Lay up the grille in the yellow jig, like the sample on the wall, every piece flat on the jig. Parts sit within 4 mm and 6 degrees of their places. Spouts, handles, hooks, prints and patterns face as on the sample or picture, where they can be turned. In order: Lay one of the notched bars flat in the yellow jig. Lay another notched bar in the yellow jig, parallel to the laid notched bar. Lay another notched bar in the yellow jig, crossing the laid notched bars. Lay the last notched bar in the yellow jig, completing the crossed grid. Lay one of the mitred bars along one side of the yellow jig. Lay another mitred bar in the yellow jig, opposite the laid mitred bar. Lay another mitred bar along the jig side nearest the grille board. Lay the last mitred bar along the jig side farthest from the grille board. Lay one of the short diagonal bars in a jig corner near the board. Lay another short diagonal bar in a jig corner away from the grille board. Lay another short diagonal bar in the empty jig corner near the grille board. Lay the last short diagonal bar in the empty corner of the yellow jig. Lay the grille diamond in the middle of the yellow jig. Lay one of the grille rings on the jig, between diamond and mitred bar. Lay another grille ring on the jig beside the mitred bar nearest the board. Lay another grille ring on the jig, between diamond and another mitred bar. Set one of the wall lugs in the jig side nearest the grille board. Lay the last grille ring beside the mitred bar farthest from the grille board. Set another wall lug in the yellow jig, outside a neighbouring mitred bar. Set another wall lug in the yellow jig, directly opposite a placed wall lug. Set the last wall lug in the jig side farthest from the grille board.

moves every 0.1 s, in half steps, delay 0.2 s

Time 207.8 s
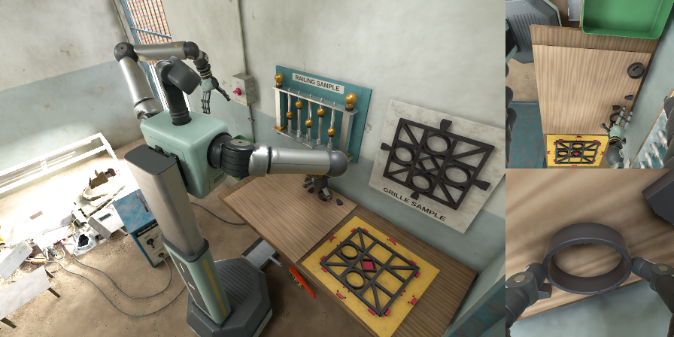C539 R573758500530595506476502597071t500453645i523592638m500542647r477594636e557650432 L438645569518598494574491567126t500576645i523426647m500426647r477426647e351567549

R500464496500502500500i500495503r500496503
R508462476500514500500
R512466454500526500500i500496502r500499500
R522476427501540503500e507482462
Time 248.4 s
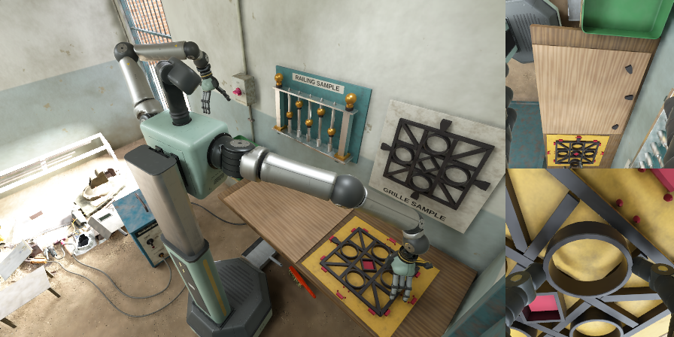C539 R611754375492600499488498401071t500454645i523578645m500542647r477578645e553638384 L438644569517598494574491567126t500576645i523426647m500426647r477426647e352567549

hold
hold
hold
R497498501
R497500501497500501500
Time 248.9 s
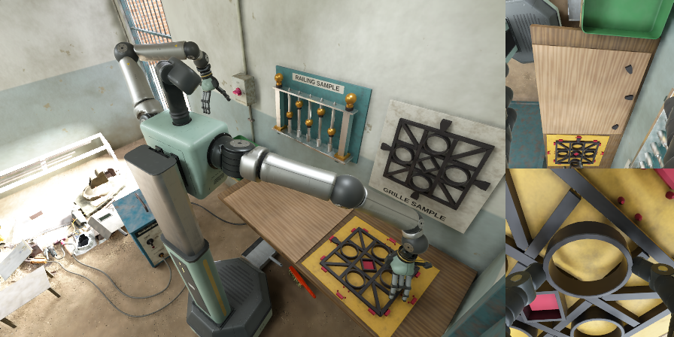C539 R610754375492600499488498401071t500454645i523578645m500542647r477578645e552637383 L438644569517598494574491567126t500576645i523426647m500426647r477426647e352567549

R496502500
R494504501500500500500
R493504500
R493502500
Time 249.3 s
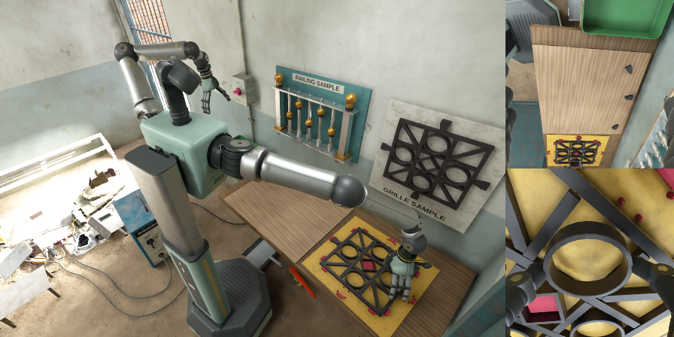C539 R610755375491600498488497401071t500454645i523578645m500542647r477578645e553638384 L438645569517598494574491567126t500576645i523426647m500426647r477426647e352567549

R497502498
R499506497501500503500
R502506497500500507500
R502506497500500512500
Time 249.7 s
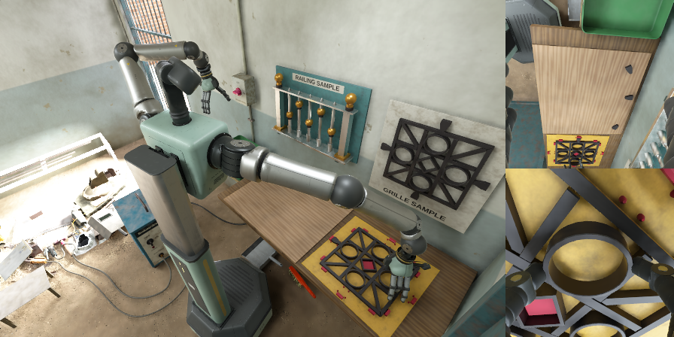C539 R610756375491600499488497401070t500454645i523578645m500542647r477578645e553638384 L438644569517598494574491567126t500576645i523426647m500426647r477426647e352567549

R502508497500500514500e508564564
R500506500502500513500e501570559
hold
hold
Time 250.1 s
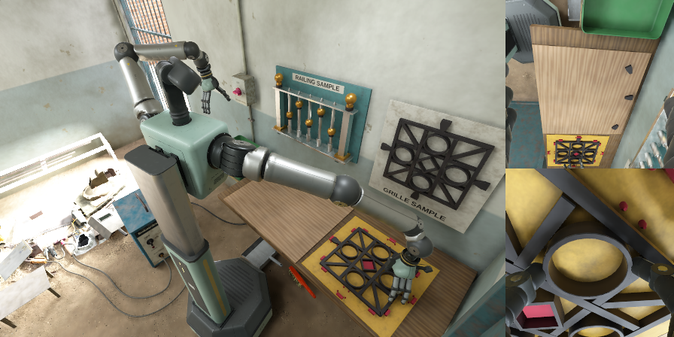C539 R610759375482598499488497401070t500454645i523578645m500542647r477578645e555647394 L438645569517598494574491567126t500576645i523426647m500426647r477426647e352567549

R497498501500500500500
hold
hold
Rt500507500m500489499
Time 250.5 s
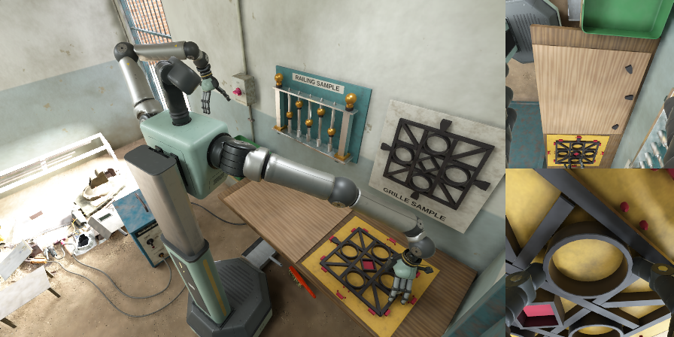C539 R610759375480598500488497401070t500454645i523578645m500542647r477578645e555652398 L438644568518598494574491567126t500576645i523426647m500426647r477426647e352567549

R497496501t500501500m500498500
R497490501t500499500m500501500
R497482501
R496472500t500499500
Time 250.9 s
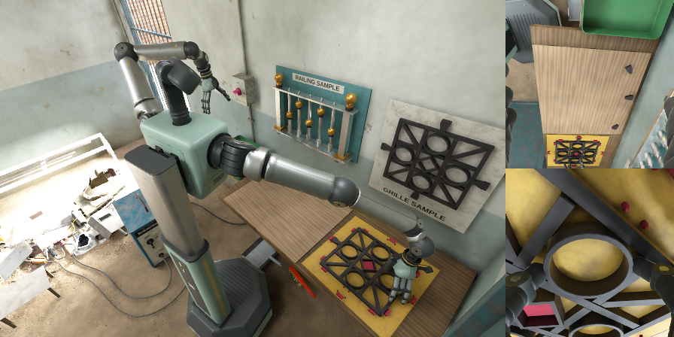C539 R610759375480598500488497401072t500453645i523578645m500543647r477578645e555652398 L438645569517598494574491567126t500576645i523426647m500426647r477426647e352567549

R496466500t500499500m500501500
R496470500t500494501i500510495m500504500r500510495
R496480500t500492500i500514492m500508500r500514492
R496488500t500492500i500514492r500517489
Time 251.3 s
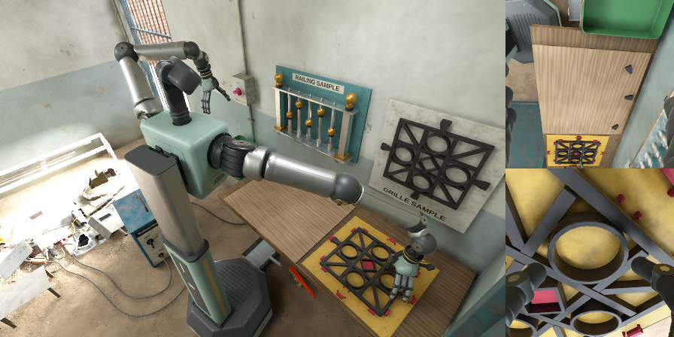C539 R611753375481598500488497401074t500452645i523578645m500544647r477578645e555647396 L438644569517598494574491567126t500576645i523426647m500426647r477426647e352567549

Ri500513491m500505500r500515489
Ri500511492r500511492
Rt500499500i500509493
Rt500497500m500505500r500504497
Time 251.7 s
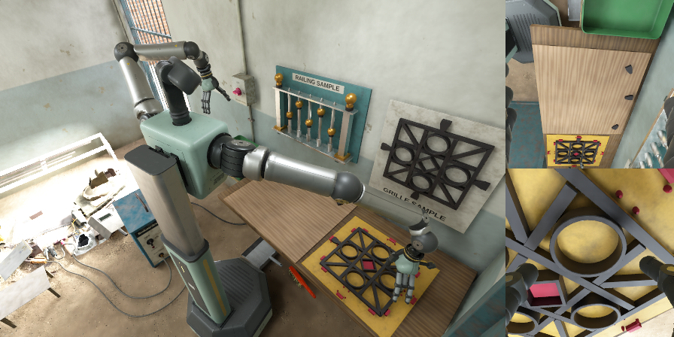C539 R610752375480598500488497401089t500444645i523595635m500551647r477596634e556645395 L438644569517598494574491567126t500576645i523426647m500426647r477426647e352567549

R493492507t500494500m500508500r500503498
R486488519t500490500i500502499m500511500
R475486541501502498500t500491500m500512500
R464486562501504498500t500488500m500512500
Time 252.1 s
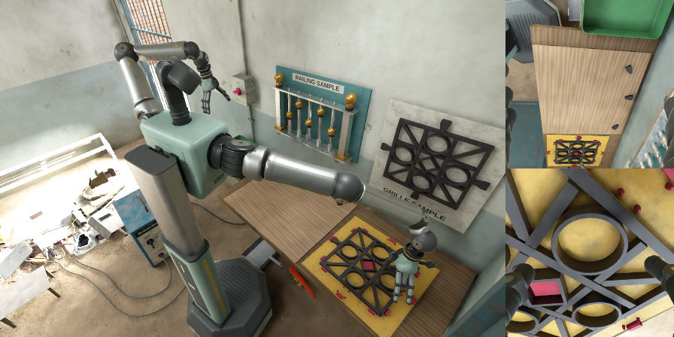C539 R610751376480598499488497401099t500441645i523602630m500557647r477602630e556644395 L438644569517598494574491567126t500576645i523426647m500426647r477426647e352567549

R452486585500504496500t500491500m500511499
R443488599500504496500m500506500
R439490606499506497500t500496500i500502498m500503500
R438494607499506497500
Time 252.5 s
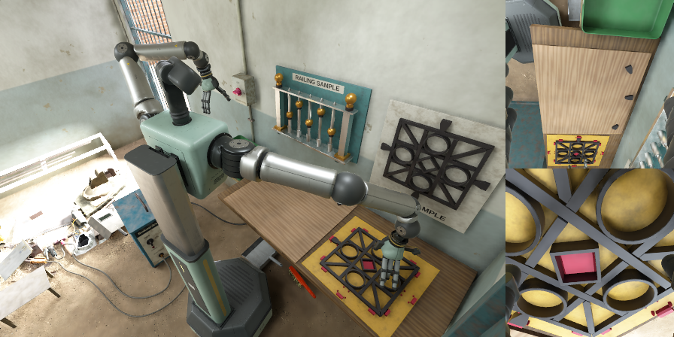C539 R602749391483599500485497401125t500428645i523601631m500571646r477603629e553635384 L438644569517598494574491567126t500576645i523426647m500426647r477426647e352567549

R437496609501506498500
R437496609501506498500
R438498607502506497500
R435498608500506496500
